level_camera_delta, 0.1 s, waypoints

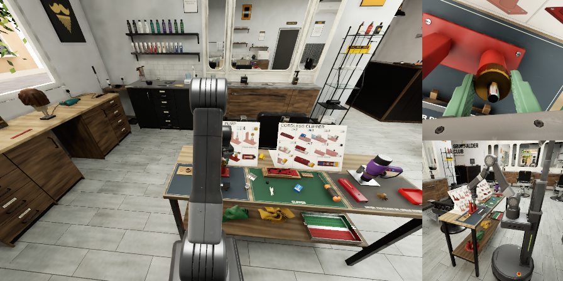R 73 614 633, 0 100 0, 94 0 35, 42. Base. Camera 1551, 0 57 82, 100 0 0

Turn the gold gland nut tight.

R500500500500576501487 B500500500
